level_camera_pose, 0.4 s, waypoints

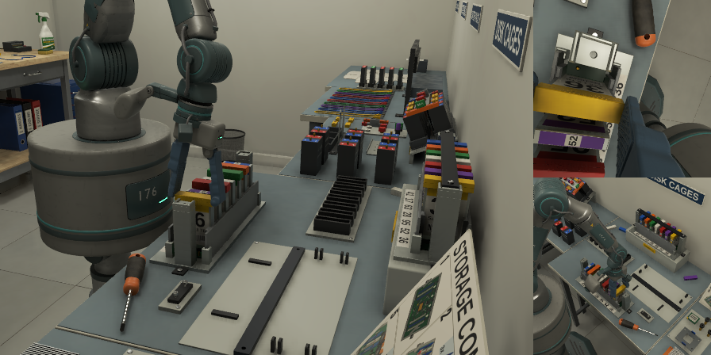R -162 361 916, -22 97 -5, -93 -20 32, 74. Base. Camera 1343, 1 34 94, 100 -2 0
R460590479478597495407480532074 B500500500

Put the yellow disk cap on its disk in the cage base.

R460590479477597495407480531089
